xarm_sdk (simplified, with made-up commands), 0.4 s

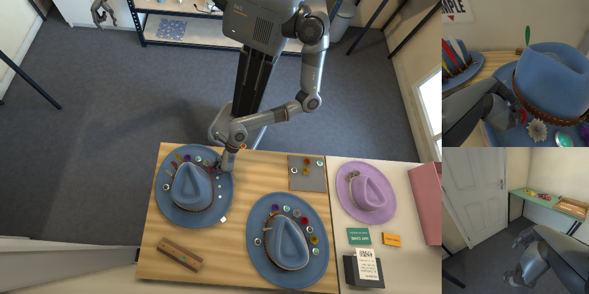R 290 -670 1132, 25 44 -86, 77 -63 -10, 31, tips 17 14 123, 26 79 125, 6 44 75, -13 40 67. L 607 103 899, 24 -46 -85, -77 -62 12, 0, tips 17 -38 122, 24 -52 122, 6 -44 72, -13 -40 64. Base. Camera 912 257 1963, -36 -16 -92, -48 88 4
right.set_servo_cartesian([290.1, -669.5, 1131.6, -173.5, -29.6, 47.4])
right.set_gripper_position(278)
right.move_thumb(16.9, 13.5, 123.4)
right.move_index(26.5, 79.1, 124.9)
right.move_middle(5.6, 43.8, 74.9)
right.move_ring(-13.1, 40.1, 66.6)
left.set_servo_cartesian([606.7, 103.2, 899.4, 172.1, -30.7, -47.0])
left.set_gripper_position(0)
left.move_thumb(16.7, -37.6, 122.3)
left.move_index(24.0, -51.9, 122.1)
left.move_middle(5.6, -43.8, 71.6)
left.move_ring(-13.2, -40.2, 63.6)
base.move(0.0, 0.0, 0.0)

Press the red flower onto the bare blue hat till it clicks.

right.set_servo_cartesian([294.4, -669.4, 1130.7, -173.3, -29.5, 47.3])
right.move_thumb(17.0, 13.3, 123.4)
right.move_index(26.1, 78.6, 124.8)
right.move_middle(5.6, 43.8, 75.0)
right.move_ring(-13.3, 40.1, 66.7)
left.set_servo_cartesian([605.8, 104.9, 882.0, 171.6, -29.3, -46.7])
left.move_thumb(17.7, -39.5, 122.3)
left.move_index(24.0, -53.9, 123.0)
left.move_middle(5.6, -43.8, 68.2)
left.move_ring(-13.2, -41.2, 61.0)
base.move(0.1, 0.0, 0.0)
